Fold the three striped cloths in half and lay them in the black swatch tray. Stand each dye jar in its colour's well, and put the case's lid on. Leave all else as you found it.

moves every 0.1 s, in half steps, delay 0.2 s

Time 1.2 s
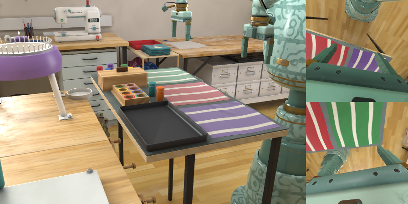C520 R535561631500600500456500590110e585506683 L599567541501600501544500410110e612491473

hold
B501500499
B505501498
B510502495
B515502493
R498500499 B520502491
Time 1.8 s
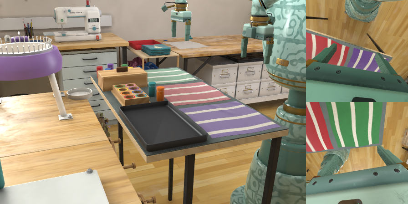C520 R534561631500600500457500590110e584506683 L597567540500600500543500410110e610491472

B523503489
L500500500 B525504487
B527504487
B528504487
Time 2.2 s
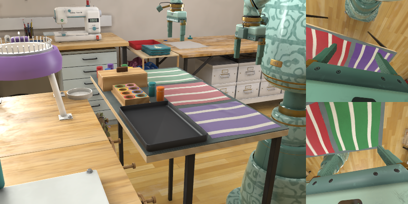C520 R528561630500600500460500592110e580506680 L588567537501600501540500408110e598491468

B528503487
B527503487
B525503488
B521503489
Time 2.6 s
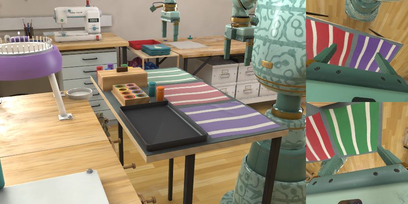C520 R520561628500600500464500593110e574506676 L576567533501600501537500407110e584491464

R503498499 B518503491
B514502493
B509501496
hold
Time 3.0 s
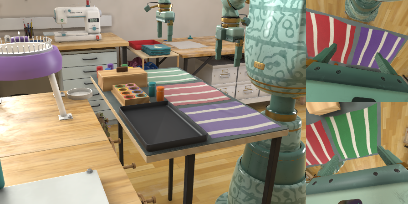C520 R515561627500600500466500594110e570506674 L568567531501600501534500406110e574491462

hold
hold
hold
hold
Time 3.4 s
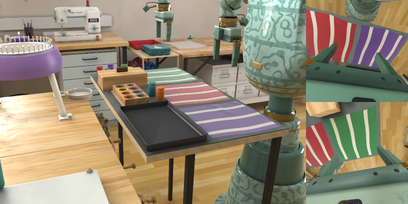C520 R515561628500600500467500594110e569506674 L568567531501600501534500406110e573491462

hold
hold
R508504486500494500500 L502504492500506500500
R512508470500488500495 L503508483500512500495
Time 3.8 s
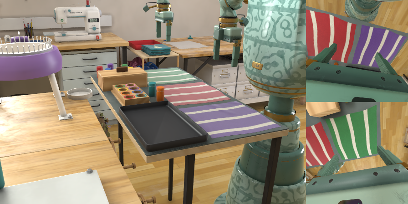C520 R514561627500600500466500594110e569506674 L568567531501600501534500406110e573491462

R515512458500484500500 L502510476500516500500
R519514451500480500496 L501512473500520500491
R522516446500476500500 L503516470500522500500
R522518441500476500496 L503516467500524500496
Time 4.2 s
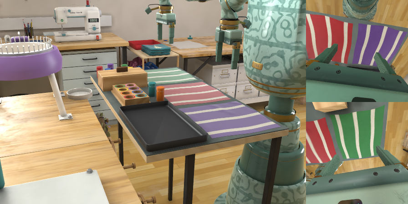C520 R518564619500600500456500590101e566511672 L568569527501600501522501402101e575494457

R523520435500474500500 L503518463500526500500
R526522430500470500495 L504518461500528500495
R528524426499470502500 L505520459500530500500
R530524423499468502495 L503520458497532501495
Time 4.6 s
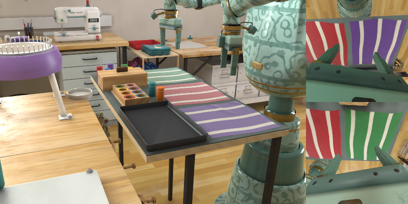C520 R523568605500600501438500579092e560521666 L569573519501600501502501400092e579498449

R532524419500466500500 L504522456497534501500
R531526417500466500495 L503522454500534500495e533532459
R533526413500466500500 L504524452500534500500
R533526413500464500495e468554427 L504524452500536500495
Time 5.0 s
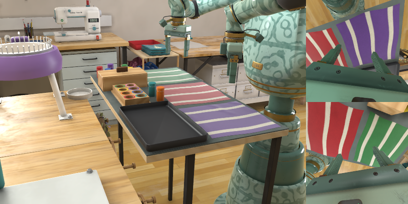C520 R529574588500600500420499561082e552531655 L569578509501600500477500403082e585504441

R533526413498464499500e475552423 L504524452500536500500
R533528413498464499494e478546421 L503522454500536500494
R533526413499464502500e482542418 L503522454499536502500
R532526415499466502495e489540418 L506524453497534501495
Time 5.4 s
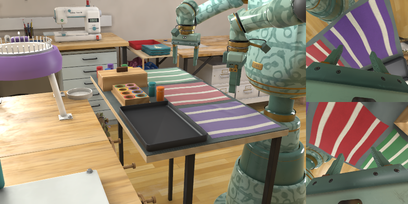C520 R537581568500600500407500536071e546542637 L570583498500600501451501413071e593510432

R533526418500466500500e496538417 L505522455498534499500
R532526419500466500496 L502522455500534500496
R531526421500468500500 L504522456500534500500
R530524423498468499496 L503520458500532500496
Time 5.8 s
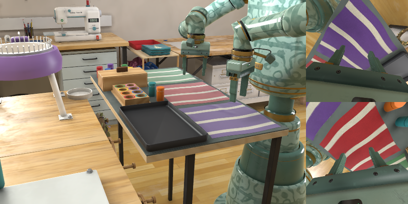C520 R544587550500600501401500511062e544550619 L571589488500600500430500428062e602514426

R527522428497470501500e520532429 L504518461500530500500
R527520433499472502496e519524435 L503518463499528502496
R524518438499474502500e516514440 L504516465500526500500
R521518443498476499500e519514446 L502514469500524500500
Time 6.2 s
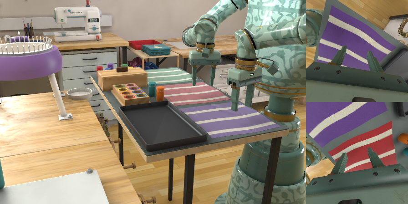C520 R550592534500600501401500488054e547556603 L571593479500600500415500447054e610516422

R521516452498480499500e522516453 L501514473498520499500
R518512457499482502496e521514459 L502512476498518499496
R514510464499486502500 L502510480500516500500
R511508472500488500500 L502506485499512502500
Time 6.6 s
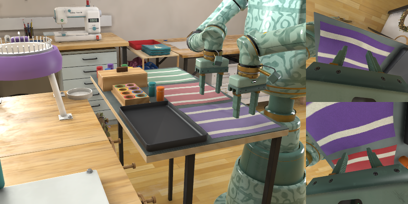C520 R554596522500600500404500472050e551558592 L572596473501600500408501461050e614517420

R506504485 L500502491499506502500
L501500498
hold
R502500501 L502500501
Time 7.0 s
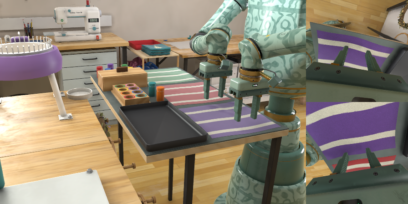C520 R556597518500600501406500466050e553559588 L572597471500600500406500467050e616517419

hold
R500504500 L500504500
R500510500 L500510500
R500516500 L500514500
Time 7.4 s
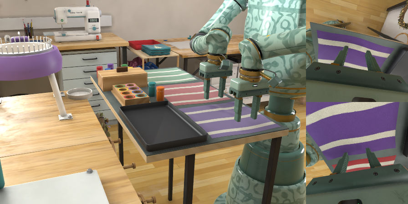C520 R556598518500600500406500467050e553559588 L572598471500600500406500466050e616517419

R500518500 L501518503
R500520500 L501520503
R500522500 L500520500
R500520500 L500518500
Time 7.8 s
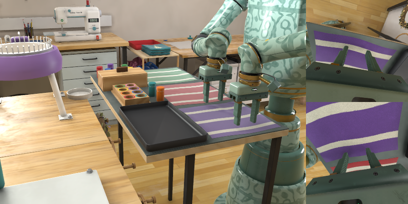C520 R556602518500600500406500467050e556561588 L572602471500600500406500466050e615520420

R500518500 L501518503
R500516500e514512503 L501514503
R500512500 L502510501
L501506498
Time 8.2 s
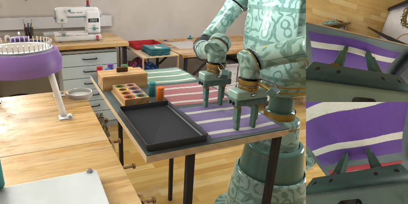C520 R555606518500600500406500467050e558564589 L572606471500600500406500466050e615522421

hold
L500506500500500500500
hold
hold
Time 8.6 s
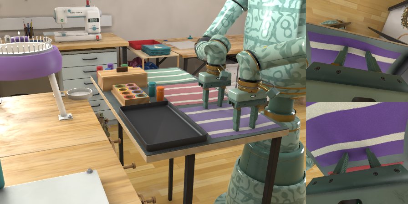C520 R555607518500600500406500466050e559564588 L572606471500600500406500466050e615522421

R500502500
R500504500500500500494 L501504498500500500494
hold
R499504502499500502500
hold
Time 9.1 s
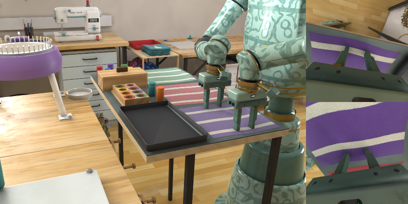C520 R556607518501600501406501466044e559564588 L572606471500600500406500466045e615522421

hold
R497504501500500500493 L500504500500500500493
hold
hold
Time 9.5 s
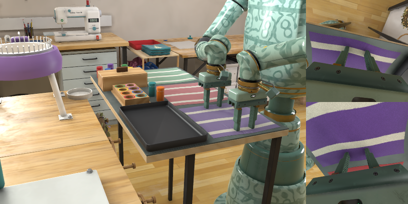C520 R556607518501600500406501466038e559564589 L572606471500600500406500466038e615522421

R497504501499500502494 L501504498500500500494
hold
hold
R497504501501500503494 L500504500500500500493
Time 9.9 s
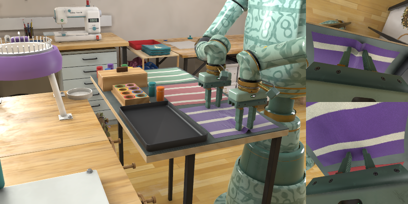C520 R556607518501600500406501466032e559564589 L572606471500600500406500466033e615522421

hold
hold
R497504501500500500493 L500504500500500500494
hold
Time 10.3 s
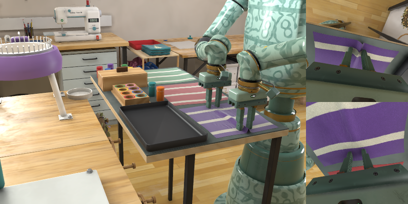C520 R556607518500600500406500466027e559564589 L572606471500600500406500466026e615522421

R497504501499500502500
R497504501499500502494 L501504498500500500493
hold
hold
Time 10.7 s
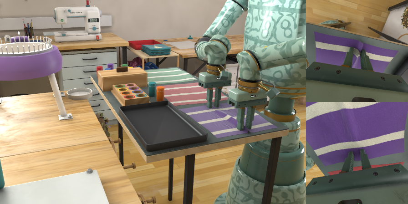C520 R556607518501600500406500466015e559564589 L572606471500600500406500466014e615522421

R497504501499500502493 L501504498500500500493
R497504501499500502493 L501504498500500500493
R497504501500500500495 L500504500500500500495
hold
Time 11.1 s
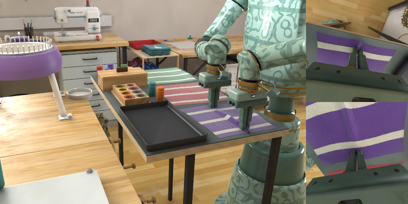C520 R556607518500600500406500466006e559564589 L572606471500600500406500466005e615522421

hold
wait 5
R498496499
R497488498501500503530
R498486496
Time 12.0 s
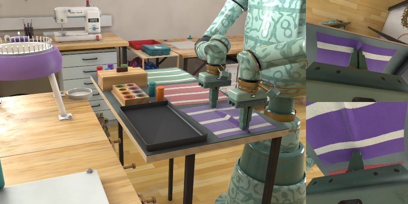C520 R556606518501600500406500466000e558564589 L572606471500600500406500466002e615522421

R499490495500500500536
R500494496
hold
hold
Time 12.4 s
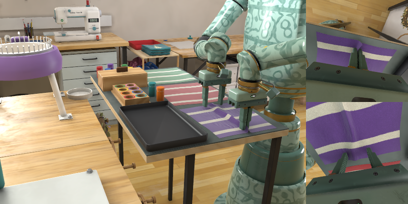C520 R555604517500600500406500466054e557563588 L572606471500600500406500466002e615522421

hold
R500506500
R500510500
R500512500
R500514500
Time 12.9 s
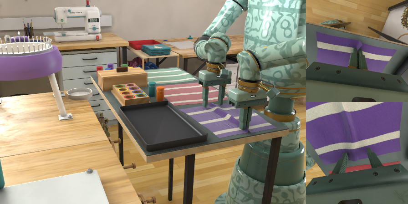C520 R555605517500600500406500466054e558563588 L572606471500600500406500466002e615522421

R500510500
hold
hold
R500506500499500502496
hold
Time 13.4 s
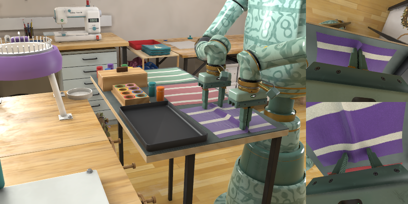C520 R555607517500600500406500466054e558563588 L572606471500600500406500466002e615522421

hold
hold
R497506501499502502495
hold
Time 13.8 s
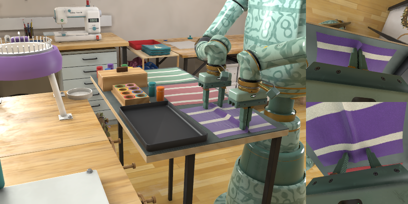C520 R555607517500600500406500466051e558564588 L572606471500600500406500466002e615522421

hold
R496506500499500502500
R496506500499500502496
hold
hold
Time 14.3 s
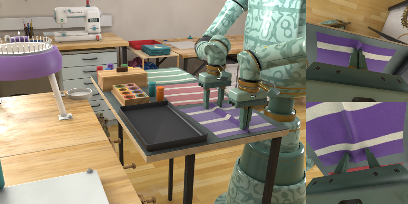C520 R556607517501600500406501466043e558564588 L572606471500600500406500466002e615522421

hold
R497504501499500502495
hold
hold
hold
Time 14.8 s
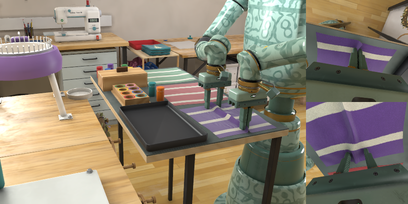C520 R556607517501600500406501466039e558564588 L572606471500600500406500466002e615522421

R497506501499500502495
hold
hold
hold
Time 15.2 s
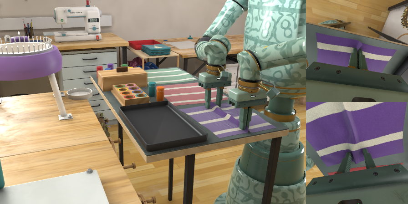C520 R556607517501600500406501466034e558564588 L572606471500600500406500466002e615522421

R496506500499500502496
hold
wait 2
R496506500501500503495
hold
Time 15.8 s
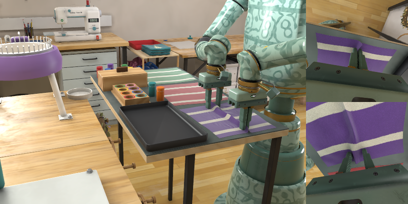C520 R556607517501600500406501466031e558564588 L572606471500600500406500466002e615522421

hold
hold
R497504501499502502495
hold
hold
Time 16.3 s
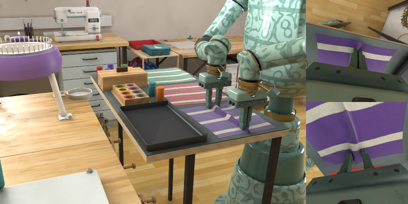C520 R556607517500600500406501466022e558564588 L572606471500600500406500466002e615522421

hold
R497506501499500502496
hold
hold
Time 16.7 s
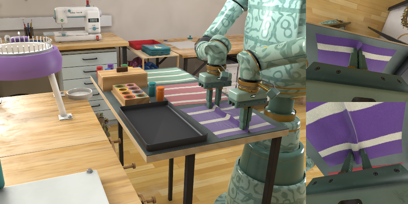C520 R556607517500600500406500466019e558564588 L572606471500600500406500466002e615522421

R496506500500500500500
R496506500500500500495
hold
hold
hold
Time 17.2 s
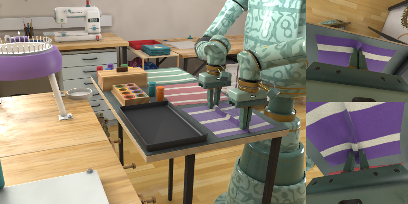C520 R555607517501600500406501466014e558564588 L572606471500600500406500466002e615522421

R497504501499500502493
R497504501499500502493
R497506501499500502495
R497506501500500500495
R497506501500500500495
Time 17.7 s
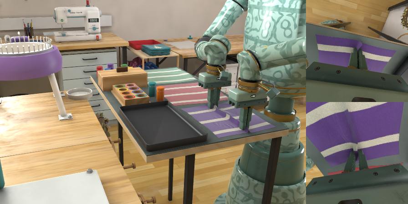C520 R555607517500600500406500466010e558564588 L572606471500600500406500466002e615522421

R497506501502500501495
hold
hold
hold
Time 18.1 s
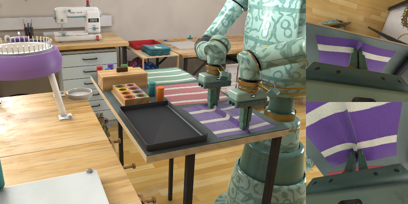C520 R555607517500600500406500466009e558564588 L572606471500600500406500466002e615522421

hold
R499506502
hold
R499502502 L501500498
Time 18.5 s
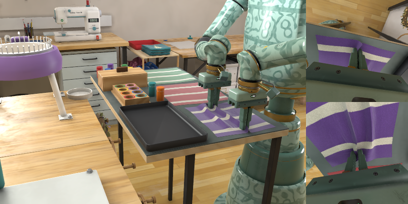C520 R555607517500600500406500466009e558564588 L572606471500600500406500466002e615522421

R499494502 L501492498
R499486502 L500482500
R499476502 L500474500
R501468503e489490499 L500468500
R499464502 L500464500
